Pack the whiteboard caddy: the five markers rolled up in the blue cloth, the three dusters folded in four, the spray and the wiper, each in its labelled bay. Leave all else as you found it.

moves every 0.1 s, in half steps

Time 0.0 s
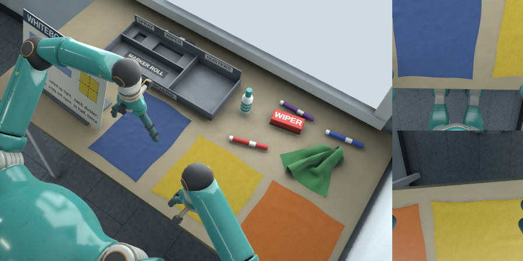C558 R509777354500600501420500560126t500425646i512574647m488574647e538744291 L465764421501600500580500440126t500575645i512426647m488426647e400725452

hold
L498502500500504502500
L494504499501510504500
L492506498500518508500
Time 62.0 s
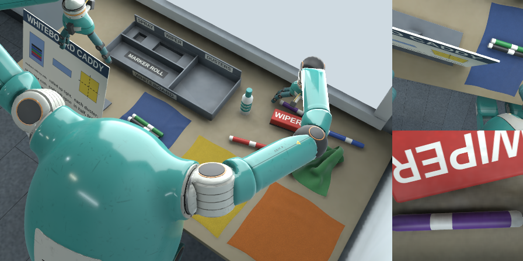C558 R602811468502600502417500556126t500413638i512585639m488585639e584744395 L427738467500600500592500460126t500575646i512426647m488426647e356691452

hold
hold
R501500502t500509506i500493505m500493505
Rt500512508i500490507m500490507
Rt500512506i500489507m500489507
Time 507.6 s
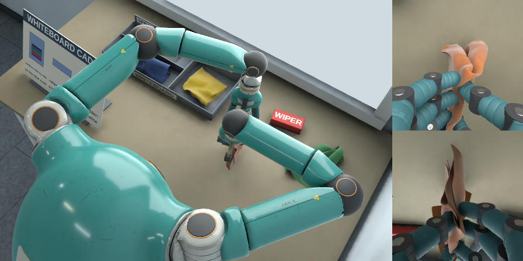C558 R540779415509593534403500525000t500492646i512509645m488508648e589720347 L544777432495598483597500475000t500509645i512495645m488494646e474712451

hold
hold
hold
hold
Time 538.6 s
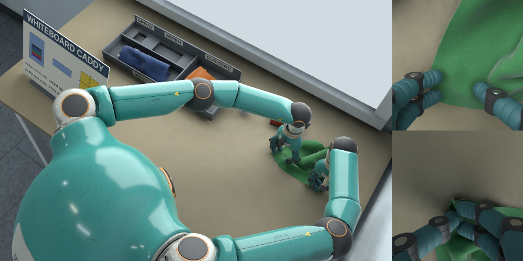C558 R611811393501600500411500545000t500494646i512507646m488506646e585735327 L583811423501600500559500420032t500525646i512477647m488476647e511734424

hold
Li500499500
hold
Lt500496500i500504500m500504500
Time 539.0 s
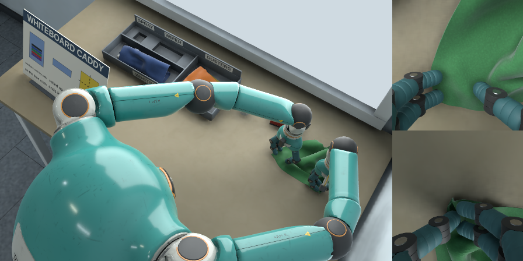C558 R611811393501600500411500545000t500494646i512507646m488506646e585735327 L583811423500600501559500420031t500525645i512476646m488478646e511734424

Lt500495500
Lt500495500i500504500
Lt500495500i500504500m500504500
Lt500495500i500504500
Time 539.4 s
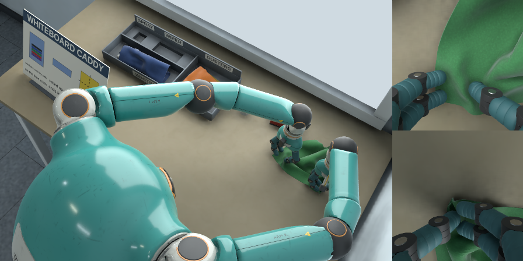C558 R611811393500600500411500545000t500494646i512507646m488506646e585735327 L583811423501600500559500420021t500520645i512481646m488482646e511734424

Lt500496500i500504500m500504500
Lt500496500i500504500
Lt500496501i500504501m500503501
Lt500496501i500504501m500503501
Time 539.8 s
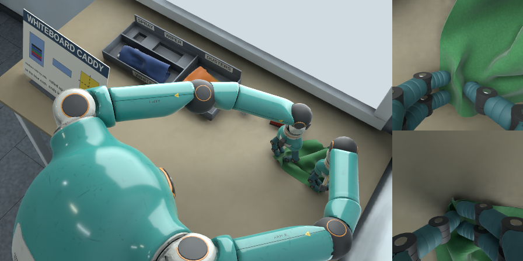C558 R611811393501600500411500545000t500494646i512507646m488506646e585735327 L583811423501600500559500420012t500515645i512485646m488486646e511734424

Lt500495500i500504500m500504500
Lt500494500i500506500m500505500
Lt500494500m500505500
Lt500495500i500505500m500505500
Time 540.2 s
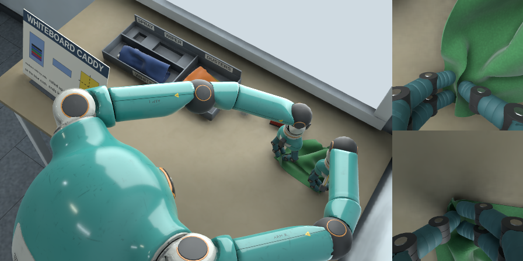C558 R611811393500600500411500545000t500494646i512507646m488506646e585735327 L583810423501600500559500420001t500509646i512490647m488491647e511734424

Lt500494500i500505500m500505500
Lt500498500i500506500m500505500
Lt500499499i500506499m500506499
Li500508499m500507499
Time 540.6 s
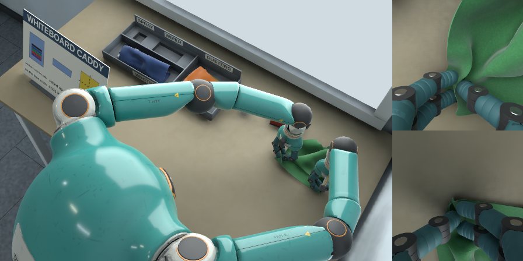C558 R611811393501600500411500545000t500494646i512507646m488506646e584735327 L583810423501600500559500420000t500509647i512494648m488494647e511734424

Lt500491496i500506497m500505497
Lt500481491i500512494m500512494
Lt500472484i500519489m500518489
Lt500471483i500521488m500520489
hold
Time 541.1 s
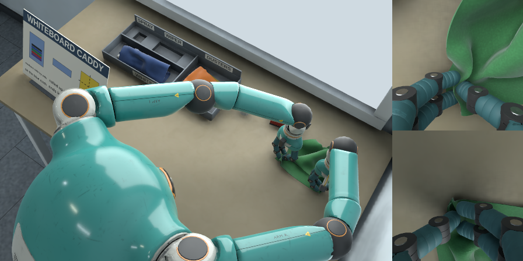C558 R611811393500600500411500545000t500494646i512507646m488506646e585735327 L583810423501600500559500420000t500507646i512495647m488495646e511734424

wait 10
R500502500 L498504501
R498498500500502500500 L498500501
R498492500500504500500 L498494500500498502500
R500486500500506500500 L496486499500496500500
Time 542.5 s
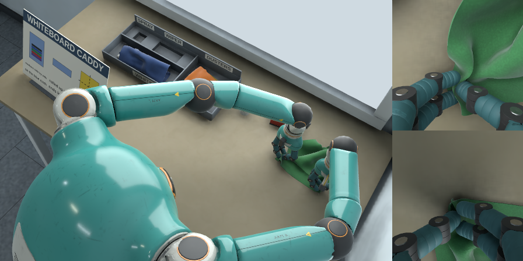C558 R611810393500600500412500547000t500495646i512507646m488505646e585735327 L583810423500600500560500420000t500507646i512495647m488495646e511734424

R498482501500506500500 L496482499500496500500
R498482501500506500500e502484500 L498482501500496500500
R498484501500506500500 L498484500
R498484501500506500500 L498484501500496500500
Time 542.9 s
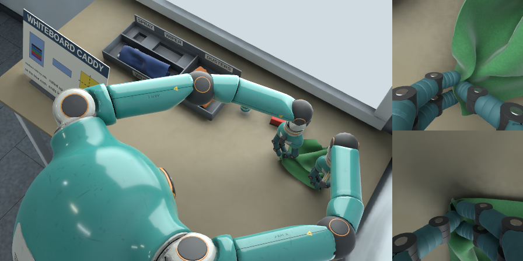C558 R610806393500600500414500551000t500495646i512507646m488505646e585732326 L583806423500600500562500422000t500507646i512495647m488495646e510730428

R498486501 L496488499
R500492500500502500500 L498492500
R500496500500502502500 L500496502
hold
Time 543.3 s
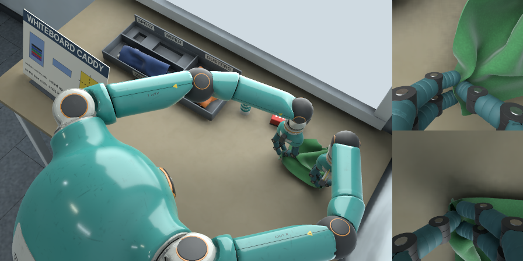C558 R610804394500600500415500552000t500495646i512507646m488505646e585731326 L582804423500600500563500422000t500507646i512495647m488495646e510728429

hold
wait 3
R500502498 L499502498
hold
hold
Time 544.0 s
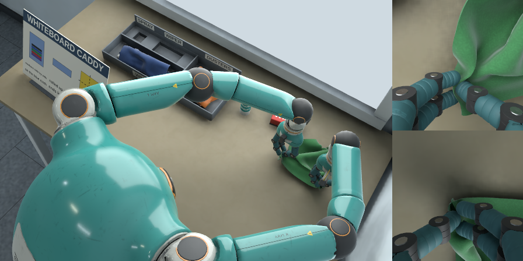C558 R610804393500600500415500552000t500495646i512507646m488505646e585731326 L582804423500600500563500422000t500507646i512495647m488495646e510728429

R500502500
hold
hold
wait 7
R500490500500504498500 L498492500500496500500
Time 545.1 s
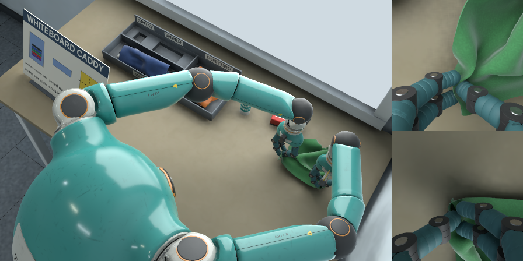C558 R610804393500600500415500553000t500495646i512507646m488505646e585731326 L582804423500600500563500423000t500507646i512495647m488495646e510728429

R498480501502506499500 L496480499500494500500
R495470503502508499500 L492468498502494499500
R491464504502512499500 L488462497502492499500
R488458505503514497500 L485458501502490499500
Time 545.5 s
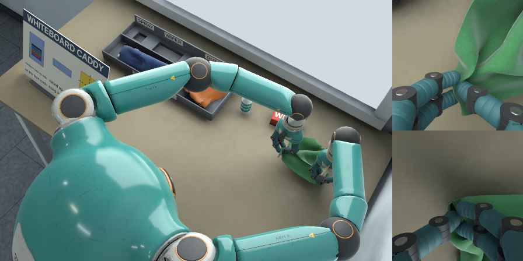C558 R609797394501600502419500559000t500495646i512507646m488505646e586728324 L580797422501600502568500426000t500507646i512495647m488495646e508722433

R486456507502514499500 L483456502503490497500
R485454509502512499500 L483454502501490496500
R483454510502512499500 L481454503500490498500
R483454510502508499500e499470498 L481454503502492499500
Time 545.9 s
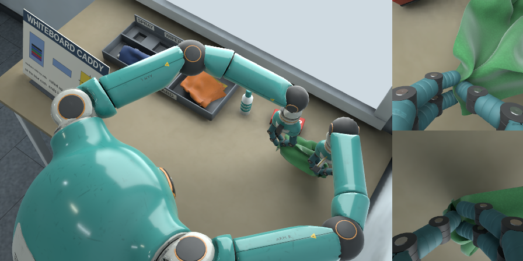C558 R605787396503600504425500566000t500495646i512507646m488505646e586723323 L576787423504600504573500432000t500507646i512495647m488495646e505713439

R481452510503504497500 L478452505502494499500
R478450513503500497500 L475448508502496499500
R474450514502498499500 L470448511502496499500
R471446518502498499500 L468446513502496499500e468448523
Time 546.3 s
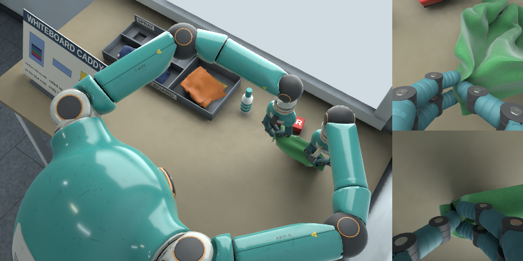C558 R600776399505600506425500566000t500495646i512507646m488505646e585717323 L570775425506600506575500434000t500507646i512495647m488495646e499703444

R469444519503496497500 L466446514502498499500
R464444520503496497500 L463446518505498497500
R464448520503496497500 L460448519505496497500
R464450522502496499500 L460450519502496499500
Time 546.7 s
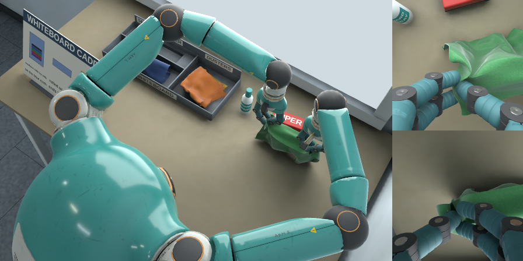C558 R592764404508599509423500564000t500495646i512507646m488505646e584712325 L562763428508599509577500436000t500507646i512495647m488495646e491692450

R462452521504496499500 L458452521502496499500
R462458521 L458458521502496499500
R459462523503498497500e491476520 L456462520502496499500
R457466524e488472522 L456466520
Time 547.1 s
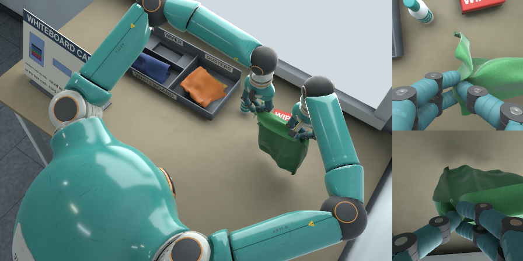C558 R584755409509599511422500562000t500495646i512507646m488505646e583707329 L552755433509599511579500438000t500507646i512495647m488495646e481686455

R455466524502498499500 L454466522502498500500
R453468523502498499500 L452466521502498499500
R451474525 L449472522e448478520
R448472526500496498500 L446474526502498500500e444478519
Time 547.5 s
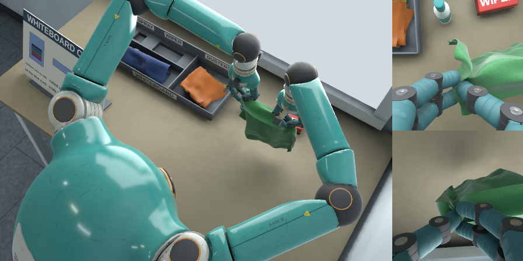C558 R573748414510599513421500561000t500495646i512507646m488504646e580702335 L542748438510599513579500439000t500507646i512495647m488495646e470681460

R448476526502496499500 L446476526502496500500
R455482522 L455482522
R469490515 L469488515
R485494509 L484494506
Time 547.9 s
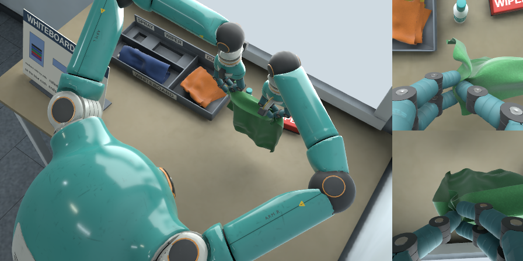C558 R564744419510599514420500560000t500495646i512507646m488504646e577700341 L533744442510599513580500440000t500507646i512495647m488495646e460678464

L495498503
L500500500502500500500
hold
hold
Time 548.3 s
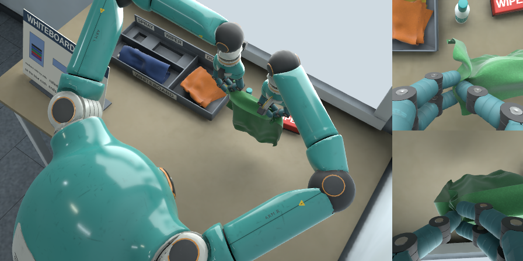C558 R564744419510599514420500560000t500495646i512507646m488504646e577700341 L533744442510598514580500440000t500507646i512495647m488495646e459678464

hold
hold
hold
hold
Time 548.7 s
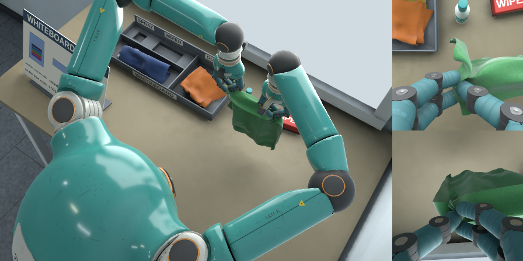C558 R564744419510599514420500560000t500495646i512507646m488504646e577700341 L533744442510598514580501440000t500507646i512495647m488495646e459678464

hold
hold
hold
hold
